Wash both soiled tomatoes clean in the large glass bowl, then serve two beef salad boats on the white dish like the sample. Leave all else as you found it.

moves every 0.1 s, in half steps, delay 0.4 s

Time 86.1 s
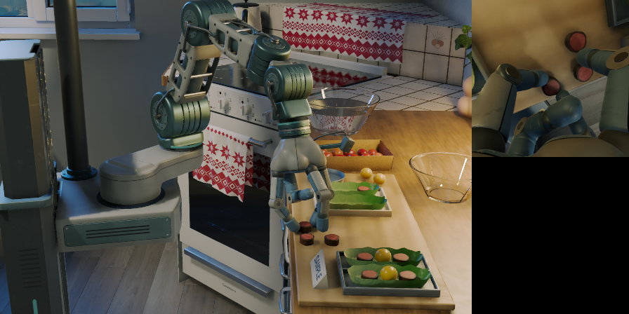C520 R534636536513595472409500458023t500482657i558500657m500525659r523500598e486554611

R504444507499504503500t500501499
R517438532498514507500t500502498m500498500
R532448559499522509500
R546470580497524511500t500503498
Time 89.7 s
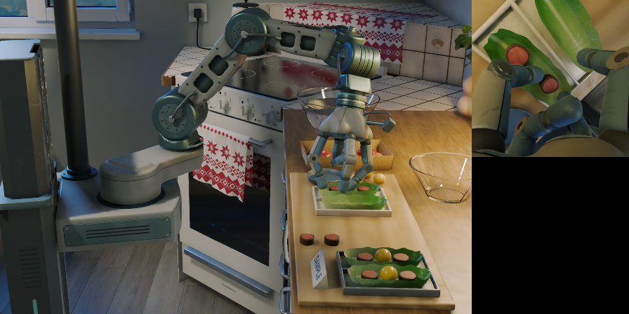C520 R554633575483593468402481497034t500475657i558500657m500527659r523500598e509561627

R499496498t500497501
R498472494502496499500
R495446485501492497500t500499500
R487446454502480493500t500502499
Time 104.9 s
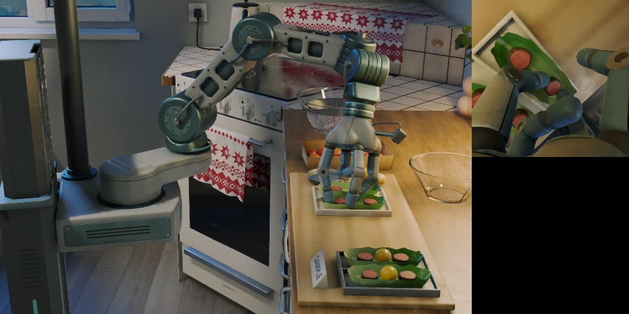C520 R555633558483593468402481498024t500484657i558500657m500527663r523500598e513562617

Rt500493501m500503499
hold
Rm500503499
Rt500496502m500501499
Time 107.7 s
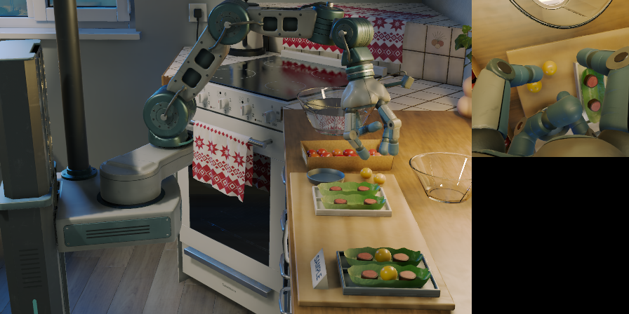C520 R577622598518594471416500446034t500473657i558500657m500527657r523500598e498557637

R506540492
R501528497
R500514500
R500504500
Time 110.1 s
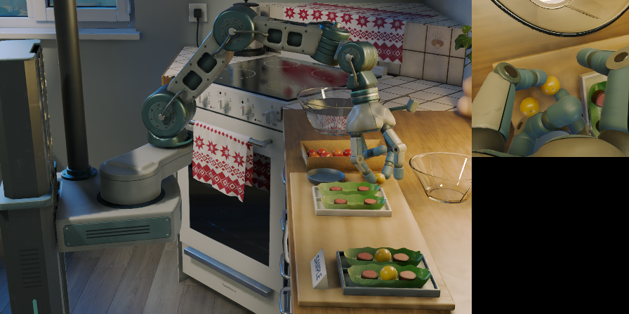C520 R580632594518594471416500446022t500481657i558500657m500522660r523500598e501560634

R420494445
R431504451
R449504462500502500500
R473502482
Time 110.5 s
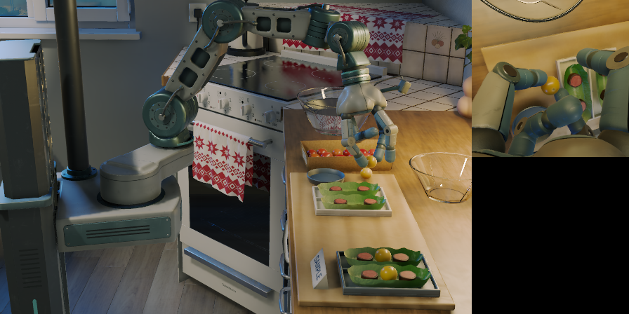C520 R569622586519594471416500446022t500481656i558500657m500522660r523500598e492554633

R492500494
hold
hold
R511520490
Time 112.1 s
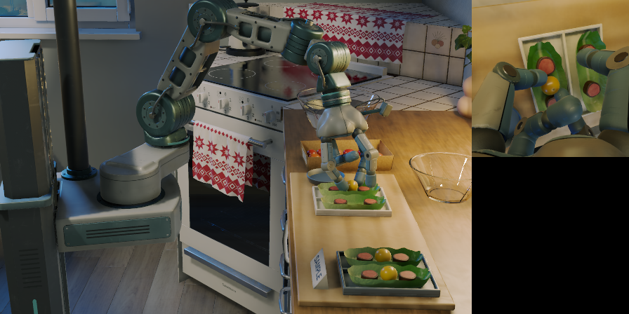C520 R561631575519594471416500446022t500481656i558500657m500522660r523500598e489554629

R500502500t500498501
Rt500503499
Rt500508497
Rt500511495
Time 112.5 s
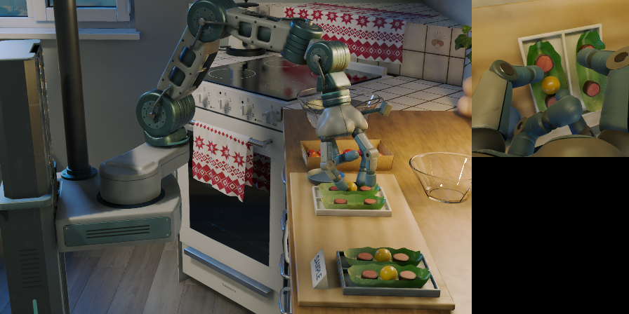C520 R561631575519594471416500446032t500473659i558500657m500524660r523500598e489554629

Rt500509496
Rt500501500
Rt500496502m500500501
Rt500495502
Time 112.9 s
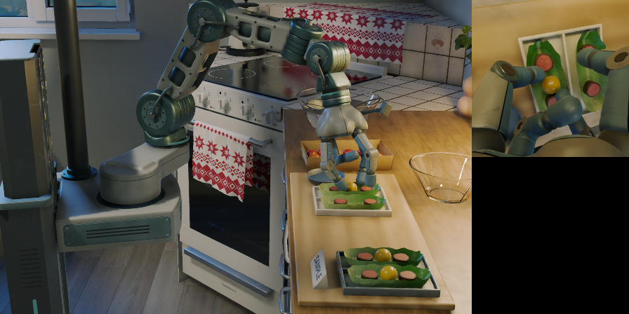C520 R561631575519594471416500446025t500480657i558500657m500524660r523500598e489554629

Rt500496501
R500496500
R501474502m500501500
R504452511m500501499
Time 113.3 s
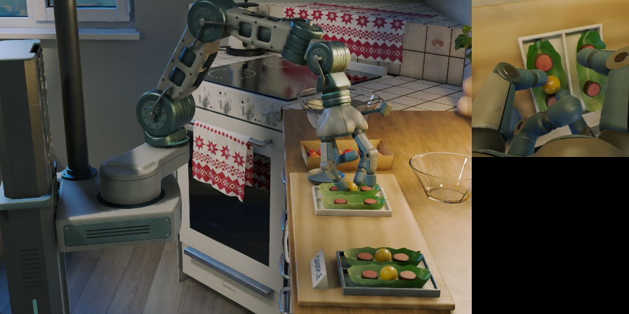C520 R561631575518594471416500446024t500481657i558500657m500524660r523500598e489554629

R514448535m500502498
R523460562m500502498
R529480579501500502500
R531498585m500501499
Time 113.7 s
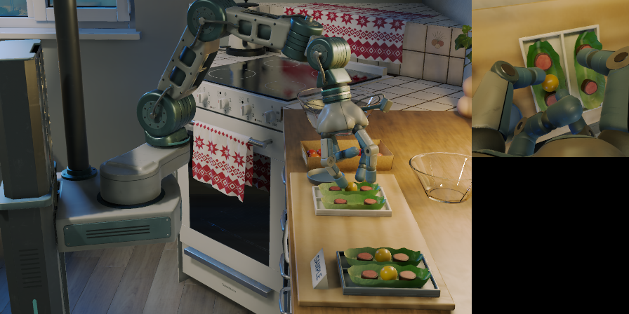C520 R561626576519594471416500445027t500478657i558500657m500524660r523500598e488553630

R531506585
R529506579
R523504562502500499500
R517504543
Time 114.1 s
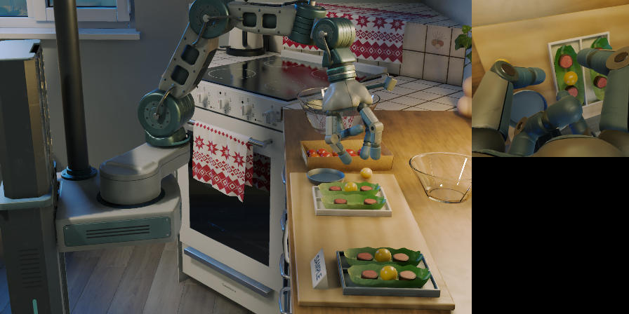C520 R567621592518594472416500445029t500478657i558500657m500526658r523500598e490553636

R508500523
R503500508
hold
hold
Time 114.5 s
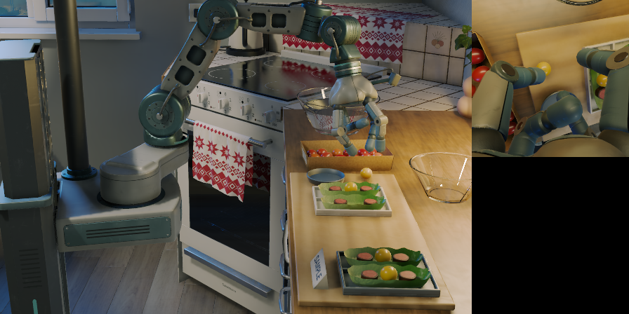C520 R572622606518594472416500446029t500478657i558500657m500526658r523500598e492555641

R505518490
R511538482
R513548481
R509546484
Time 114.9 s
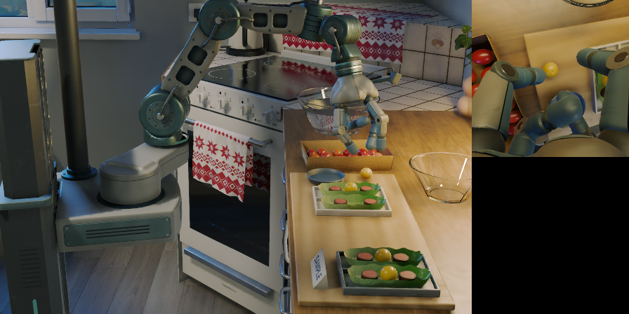C520 R572622607518594472416500445029t500478657i558500657m500526658r523500598e492555641

R504538492
R501530497
R502516499
hold
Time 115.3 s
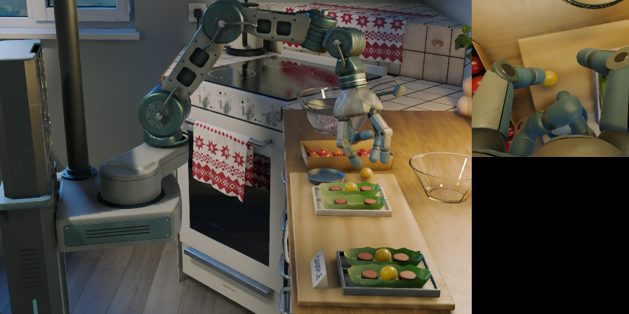C520 R574631603518594472416500445029t500478657i558500657m500526658r523500598e495557639

hold
hold
Rt500504500m500497500
hold
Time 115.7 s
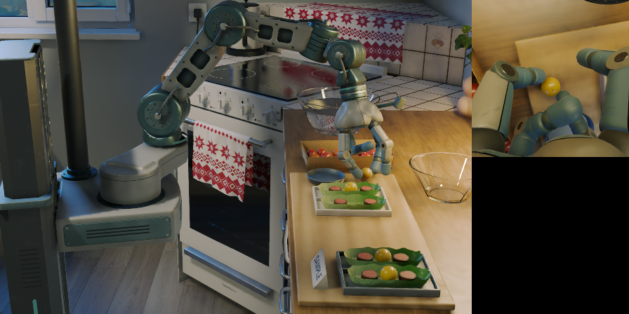C520 R575635603518594472416500445029t500478657i558500657m500526658r523500598e496558639

hold
Rm500497500
Rt500502500
Rt500503500
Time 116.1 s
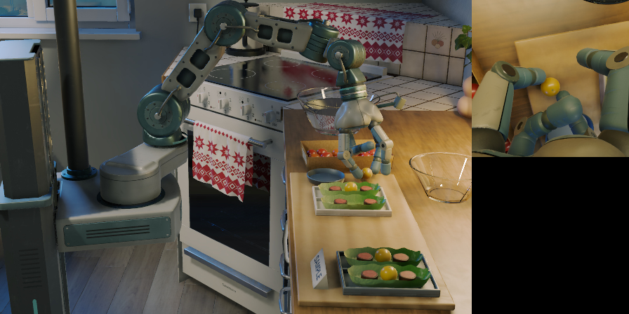C520 R575635603518594472416500445027t500479657i558500657m500525658r523500598e496558639

Rt500504500m500498500
Rt500505499
hold
Rt500503498
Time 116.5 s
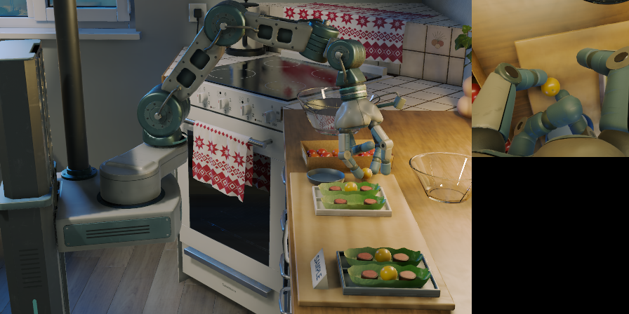C520 R575635603518594472416500445023t500481658i558500657m500524659r523500598e496558639

hold
hold
R499474498
R498446494
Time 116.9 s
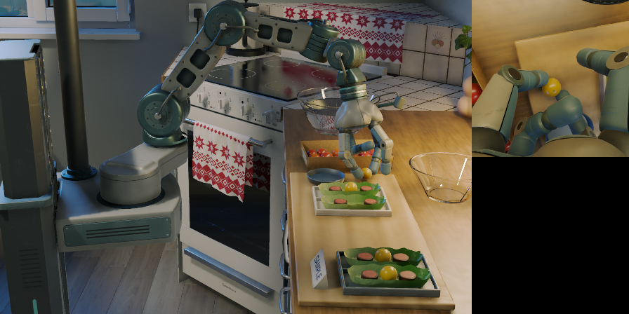C520 R575635603518594472416500445022t500484658i558500657m500525659r523500598e496558639

R489434472
R480442446
R473464425
R468488412
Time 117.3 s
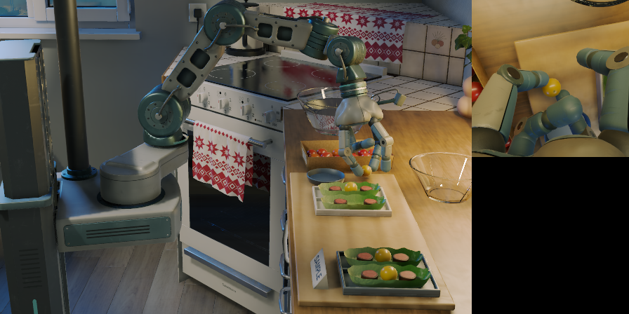C520 R574629602518594472416500445022t500484657i558500657m500525660r523500598e495557639

R464502406501502502500e490498465
R464504406e491506467
R466504410e491502467
R468502416
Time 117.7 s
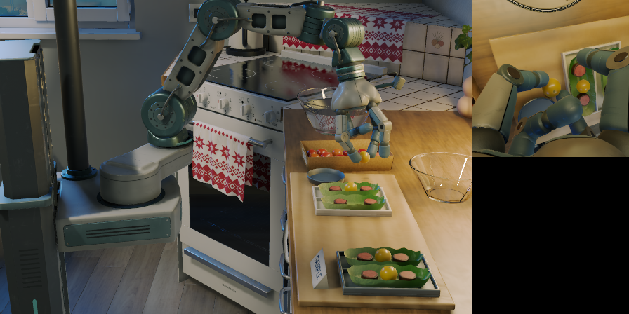C520 R570621590518594473416500445022t500484657i558500657m500525660r523500598e493554635

R474502429
R480502448
R489500472497502499500
hold
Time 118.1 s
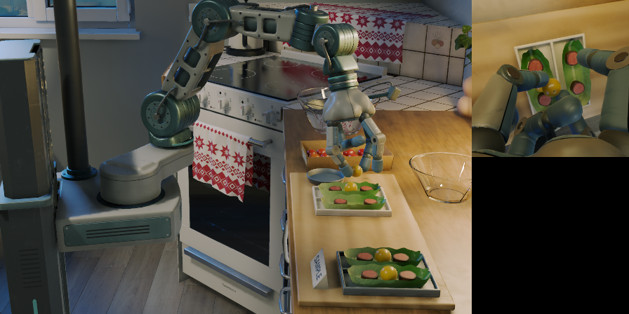C520 R563622571517595473416500446022t500484657i558500657m500525660r523500598e491554627

hold
hold
R508522491
R513542483
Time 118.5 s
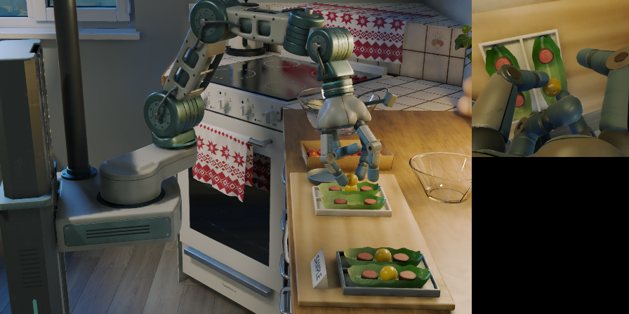C520 R559622561518594472415500447022t500484657i558500657m500525660r523500598e491554623

R512546485
R506534494
R500518500
hold
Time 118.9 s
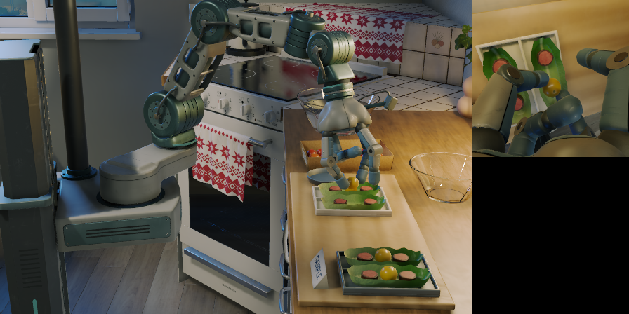C520 R560625560518594472415500447022t500484657i558500657m500525660r523500598e492554622

hold
Rt500496501
Rt500495501m500499500
Rt500495500m500501500
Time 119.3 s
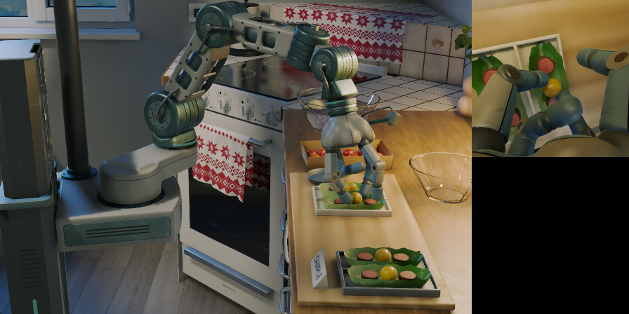C520 R561631559518594472415500447022t500484657i558500657m500525660r523500598e494556620

Rm500501500
Rt500499498
Rt500502499
Rt500502500
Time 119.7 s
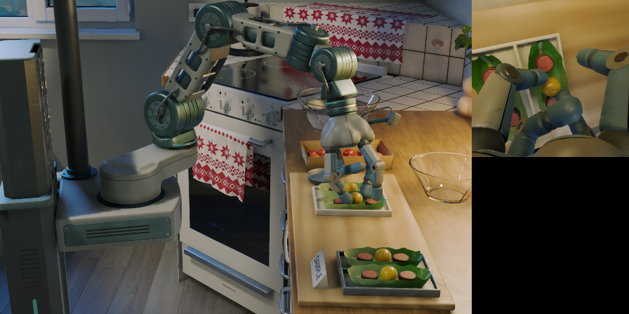C520 R561631559518594472415500447025t500480658i558500657m500524659r523500598e494556620

Rm500503500
Rt500500501
hold
Rm500503499
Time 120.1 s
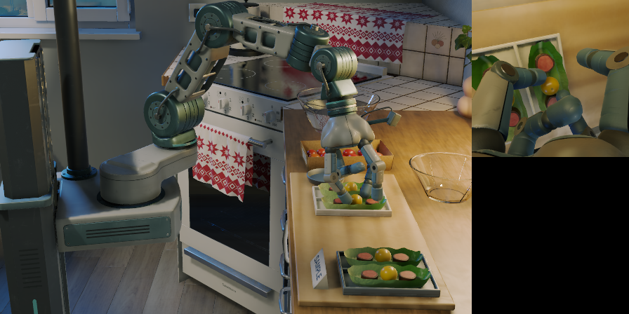C520 R561631559518594472415500447026t500480656i558500657m500525659r523500598e494556620

hold
hold
Rm500499499
hold
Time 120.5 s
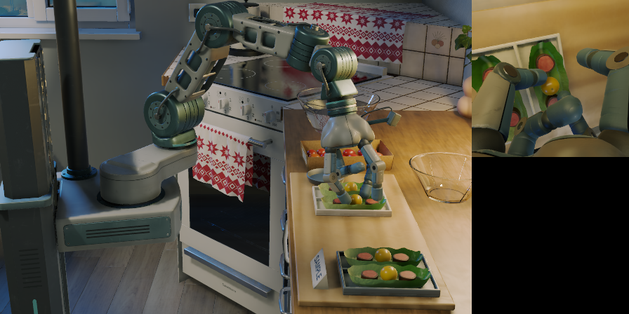C520 R561631559518594472415500447029t500480657i558500657m500528659r523500598e494556620

hold
R499472498502498499500
R500444500
R496420508501494502500
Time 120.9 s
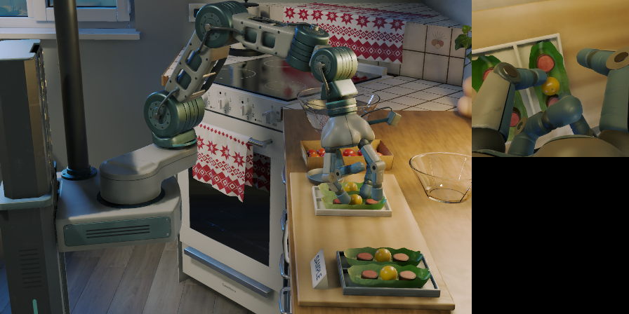C520 R561631559518594472415500447029t500480657i558500657m500529658r523500598e494556620

R493412517501488502500
R486412532501488502500
R478418547501488502500
R474426560503488501500
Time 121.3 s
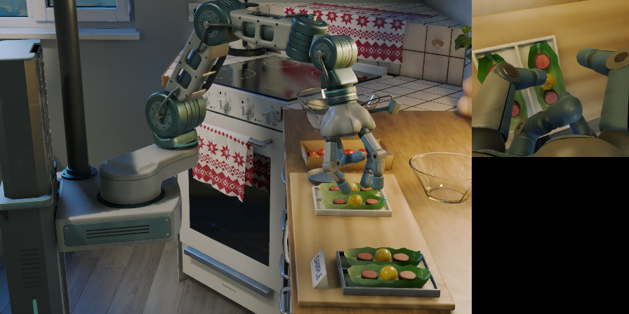C520 R561621559518594473417500445029t500480657i558500657m500528658r523500598e493554621

R472434562503488501500
R476446554501490502500
R483460544500492500500
R491478524
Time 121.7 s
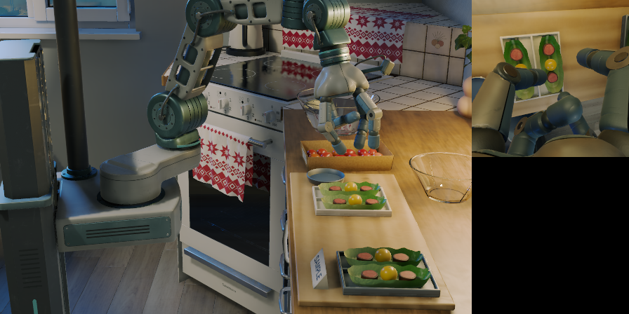C520 R558605567520595474421500438029t500480657i558500657m500528658r523500598e488551625

hold
hold
R500502500
Rt500487500i513500500m500508499
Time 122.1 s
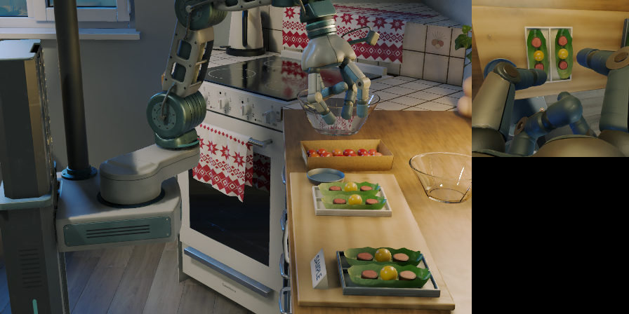C520 R553594578522595476426500433029t500480657i558500657m500528658r523500598e481548632

Rt500486500
Rt500485500i513500500m500509500
Rt500483500i507500500m500511500
Rt500481500m500512500
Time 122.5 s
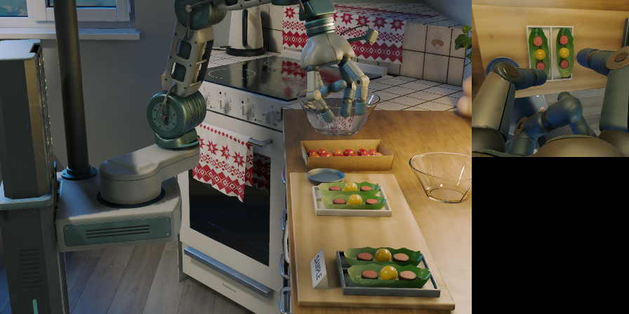C520 R553594578522595476426500433032t500478657i559500657m500529658r523500598e481548631

Rm500512500
Rm500510500
hold
hold
